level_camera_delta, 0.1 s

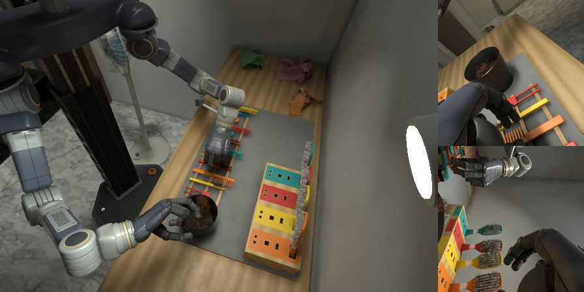R -45 598 235, 88 47 -10, 29 -35 89, 34, tips 15 22 124, 23 71 125, 6 71 125, -10 41 66, -21 39 60. L 0 741 543, -8 100 1, 29 1 96, 22, tips 15 -29 124, 23 -65 125, 6 -65 125, -10 -40 66, -22 -39 60. Base. Camera 850, 3 78 63, 100 -4 0

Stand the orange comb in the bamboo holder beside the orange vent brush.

R500500500t500500500m500500500r500500499l500500500 L488534494502502510500t500500501i500500501m500500500r500500500l500500500 B500500500
